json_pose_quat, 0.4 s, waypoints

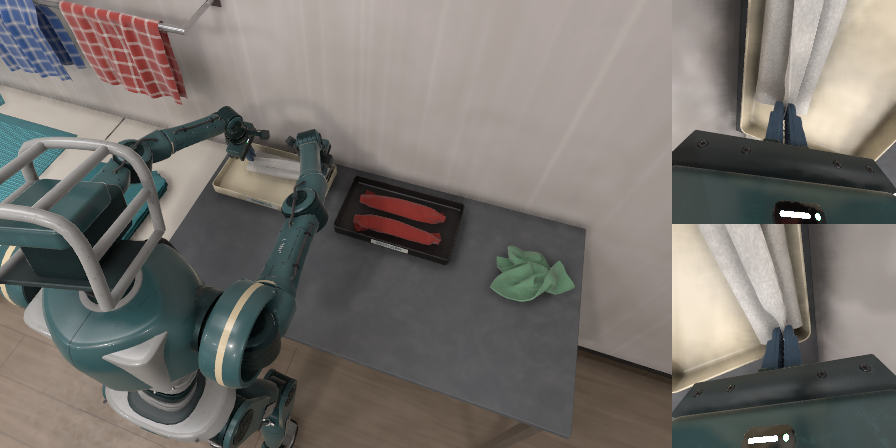R 698 -97 51, 35 -1 -94, 94 1 35, 4. L 681 149 48, 25 -1 -97, -97 -1 -25, 4. Base. Camera -145 -474 1122, 52 21 -83, 34 -94 -3
{"right": {"position": [0.698, -0.097, 0.051], "rotation": [0.130, 0.694, 0.698, 0.120], "gripper": 0.004}, "left": {"position": [0.681, 0.149, 0.048], "rotation": [0.084, -0.704, 0.699, -0.092], "gripper": 0.004}, "base": [0.000, 0.000, 0.000]}

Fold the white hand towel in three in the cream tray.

{"right": {"position": [0.690, -0.097, 0.044], "rotation": [0.133, 0.694, 0.697, 0.123], "gripper": 0.002}, "left": {"position": [0.680, 0.149, 0.042], "rotation": [0.094, -0.704, 0.697, -0.098], "gripper": 0.002}}
